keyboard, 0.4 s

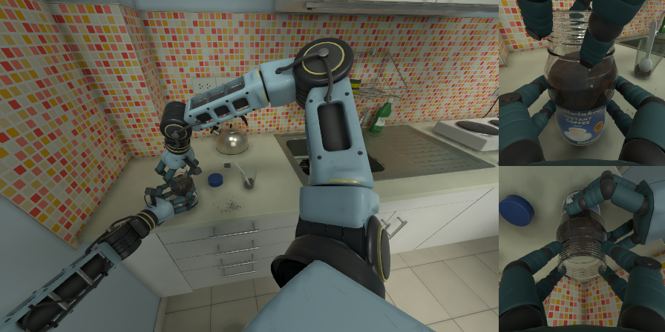R -231 356 414, -32 92 25, -62 0 -78, 46, tips 19 -31 131, 19 31 131, -19 32 131, -19 -31 132. L -236 433 408, 35 16 92, 93 2 -36, 71, tips 19 42 131, 19 -44 131, -19 -40 131, -19 39 131. Camera 511, 0 62 79, 100 0 0

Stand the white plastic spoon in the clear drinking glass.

R> x21 thumb 0 29 -15 index 0 -40 -27 middle 0 -40 -27 ring 0 41 -27 L> z2 thumb 0 42 11 index 0 -61 24 middle 0 -58 26 ring 0 57 26
